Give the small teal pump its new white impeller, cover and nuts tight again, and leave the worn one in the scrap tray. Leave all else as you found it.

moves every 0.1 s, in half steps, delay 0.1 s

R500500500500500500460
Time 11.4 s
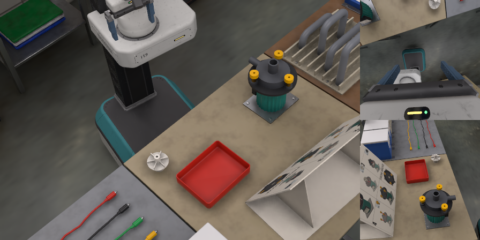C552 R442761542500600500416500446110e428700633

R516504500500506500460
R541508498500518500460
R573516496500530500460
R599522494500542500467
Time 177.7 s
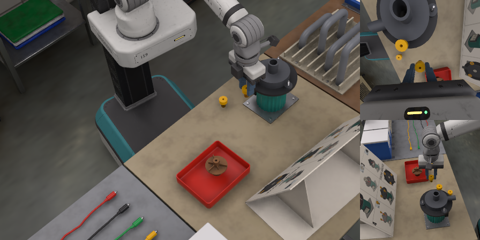C552 R524801514500600500564500423026e467722585

R583470522500388500500
R584478524500390500500
R584490524501390498500
R580500523501394498500
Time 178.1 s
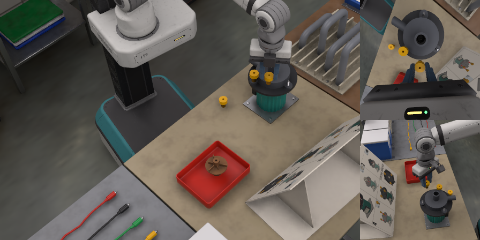C552 R538795519500600500599500483026e476727585

R561512517500416500500
R538520511500442500500
R515520504501470498500
R504518501
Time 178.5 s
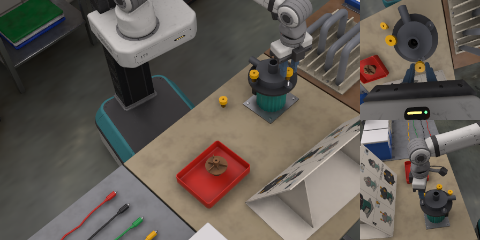C552 R553796523499600500586501551026e484734584

R500516503
R499516502
R500510500
hold
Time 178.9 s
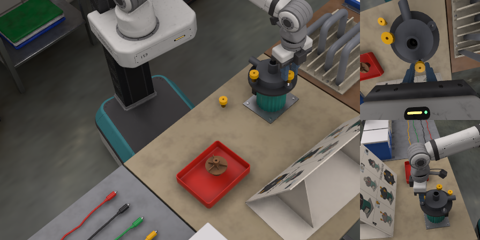C552 R554800524500600501583500555026e484734584

hold
hold
R499508502
R499516502498508499500
R500514500500550500500
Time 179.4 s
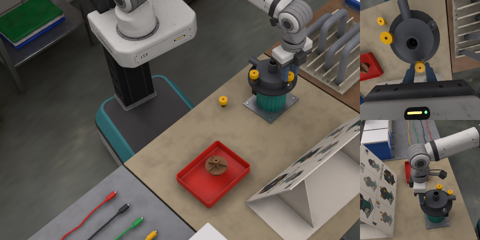C552 R554801523500600501583500555026e484734584

R500504500500594500500
R500502500500618500500
R500502500500624500500
R500502500500624500500
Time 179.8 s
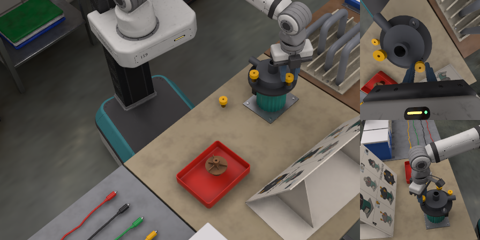C552 R554803523500600500599500514026e484734584

R500502500500624500500
R500502500500624500500
R500502500500624500500
R500502500500624500500
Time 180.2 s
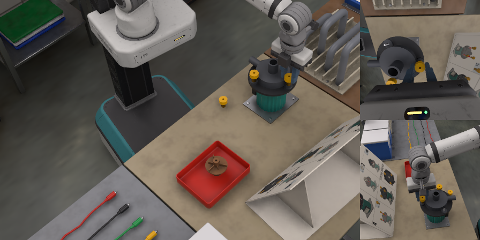C552 R554803523500600500566500425026e484734584

R500502500500624500500
R500502500500624500500
R500502500500624500500
R500502500500624500500
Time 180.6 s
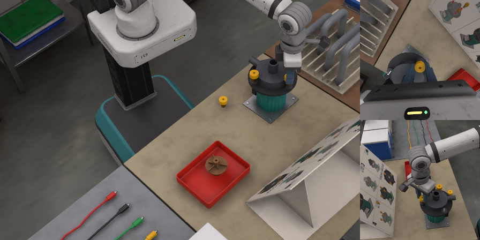C552 R554803523500600500484500401026e484734584

R500502500500624500500
R500502500500624500500
R500502500500624500500
R500502500500624500500
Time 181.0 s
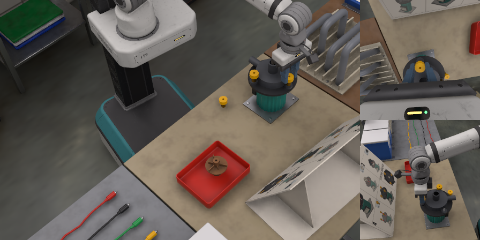C552 R554803523500600500413500450026e485734584

R500502500500624500500
R500502500500624500500
R500502500500624500500
R500502500500624500500
